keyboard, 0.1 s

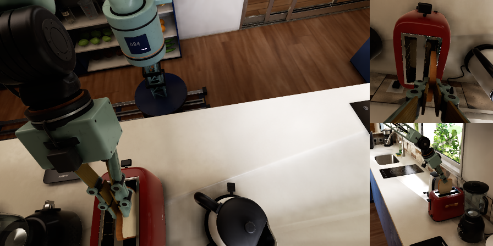R -193 440 37, 9 87 -49, 99 -4 12, 12. Camera 720, -9 88 47, 99 10 0

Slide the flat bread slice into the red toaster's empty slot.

> f9 l1 x1
